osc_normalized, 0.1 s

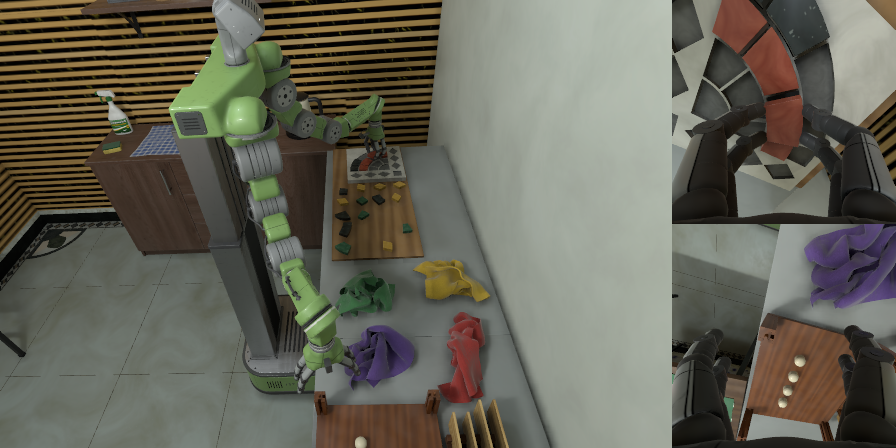R 244 -605 180, 0 0 -100, 96 28 0, 126, tips 18 -74 147, 18 74 147, -18 74 147, -18 -74 147. L 449 584 61, 0 0 -100, -51 86 0, 37, tips 18 26 147, 18 -27 146, -18 -27 146, -18 26 146. Base. Camera 325 -1084 1129, -4 74 -68, 100 0 -6

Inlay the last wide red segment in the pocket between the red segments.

[0.000, 0.000, 0.000, 0.000, 0.000, 0.000, -1.00, 0.000, 0.000, 0.000, 0.000, 0.000, 0.000, 0.000, 0.000, 0.000, 0.000, 0.000, 0.000, 0.000, -0.003, -0.009, 0.000, 0.000, 0.000, 0.65, 0.000, 0.000, 0.000, 0.000, 0.000, 0.000, 0.000, 0.000, 0.000, 0.000, 0.000, 0.000, 0.000, 0.000, 0.000]
